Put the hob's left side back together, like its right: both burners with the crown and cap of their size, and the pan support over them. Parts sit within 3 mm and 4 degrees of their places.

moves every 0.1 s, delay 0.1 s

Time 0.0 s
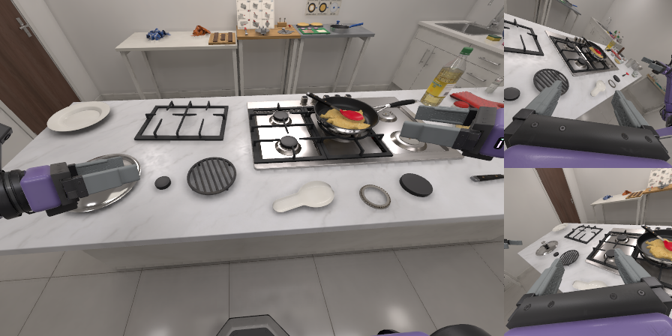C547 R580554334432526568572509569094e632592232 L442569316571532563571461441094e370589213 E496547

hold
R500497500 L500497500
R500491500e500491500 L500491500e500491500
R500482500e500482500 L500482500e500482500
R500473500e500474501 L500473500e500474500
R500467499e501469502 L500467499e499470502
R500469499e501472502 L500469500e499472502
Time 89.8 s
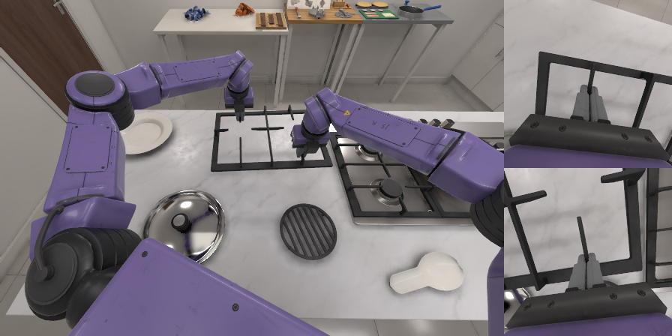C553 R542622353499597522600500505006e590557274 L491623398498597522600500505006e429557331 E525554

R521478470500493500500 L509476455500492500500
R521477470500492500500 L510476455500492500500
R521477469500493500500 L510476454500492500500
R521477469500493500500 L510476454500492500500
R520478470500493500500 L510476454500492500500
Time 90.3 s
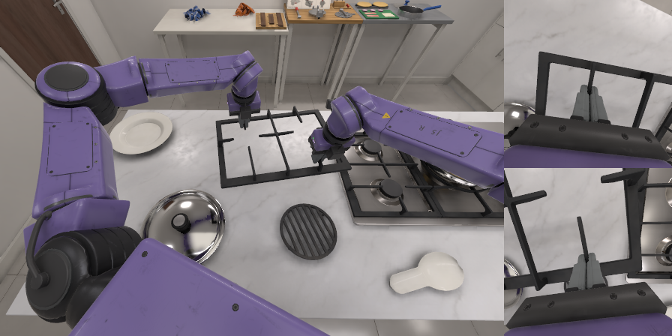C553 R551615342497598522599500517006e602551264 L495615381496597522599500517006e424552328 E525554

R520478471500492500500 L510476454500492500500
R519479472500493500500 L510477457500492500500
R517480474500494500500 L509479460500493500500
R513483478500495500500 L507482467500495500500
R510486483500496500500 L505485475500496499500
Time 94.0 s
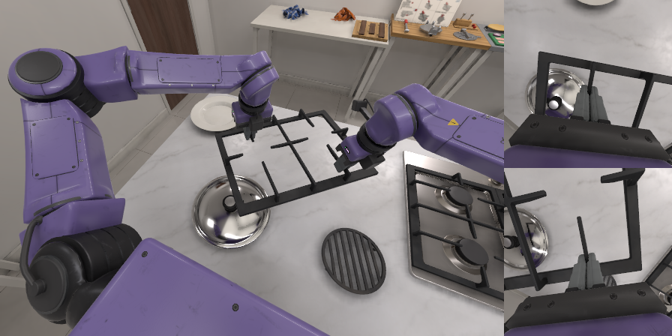C553 R561606328493597521595500531006e614547249 L499606358493597521595500531006e422545325 E525554

B494499585
R499495497 B493499588
B493499589
B493499591
B493499593
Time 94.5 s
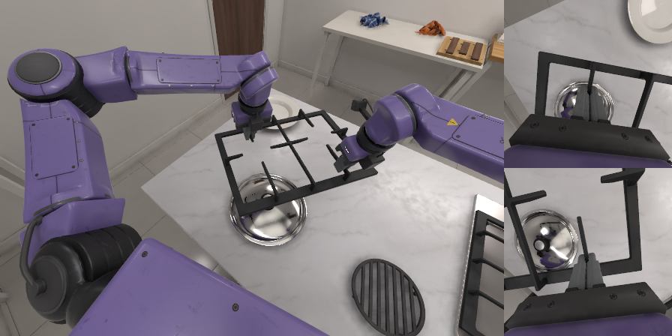C553 R561606328493598521595500531006e614547249 L499606358493597521595500531006e422545325 E525554

B493499595
B493499595
B493499595
B493499594
B493499594
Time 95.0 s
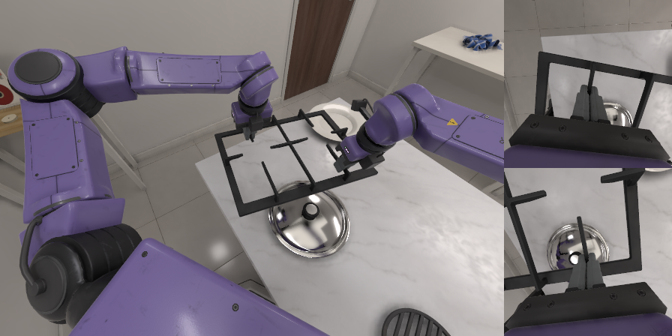C553 R561606328493598521595500531006e614547249 L499606358493597521595500531006e422545325 E525554

B493499593
B493499591
B493499589
B493499586
L500494496 B494499584
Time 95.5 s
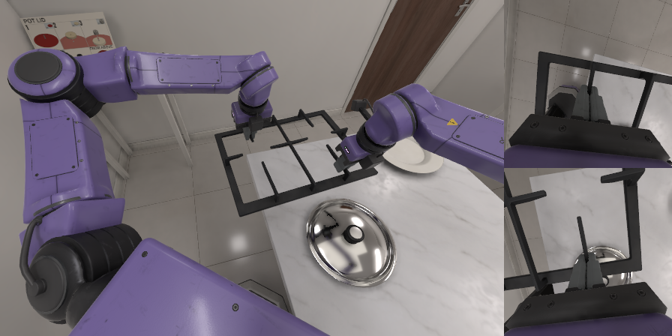C553 R561606328493598521595500531006e614547249 L499606358493597521595500531006e422545325 E525554

B494499580
R500495496 B494499577
B494499573
B495499569
B496499565
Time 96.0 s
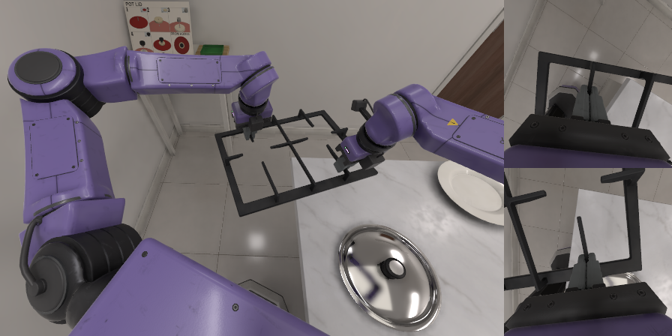C553 R561606328493598521595500531006e614547249 L499606358493597521595500531006e422545325 E525554

B496499560
R501495497 B496499556
L501495497 B496500550
B497500544
B497500538
